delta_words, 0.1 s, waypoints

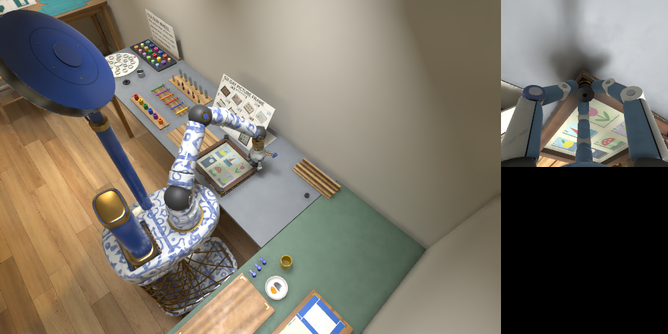R 40 1310 974, -1 100 1, -73 0 -68, 24, tips 0 -19 145, 17 11 146, -19 9 146. Base. Camera 2186, 0 81 59, 100 0 0

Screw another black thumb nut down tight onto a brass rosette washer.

R down 1 ccw 21 open 4t500497500i501501500m499500500 B499500500
